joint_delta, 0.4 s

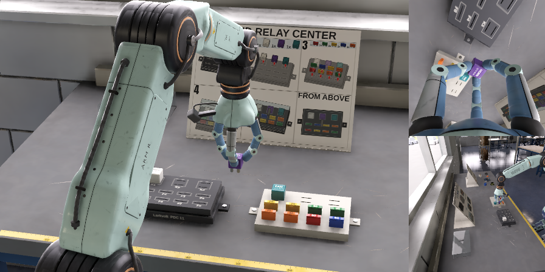R joints 3 26 82 0 61 -10, 539 -27 112, 1 0 -100, 99 12 1, 24, tips 0 -18 145, 19 10 146, -19 10 145. Torso joints 172. Base. Camera -665 -417 844, 82 31 -47, 34 -94 -3

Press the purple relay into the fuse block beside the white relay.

R398488532481482610485t500520489i471484480m529484480
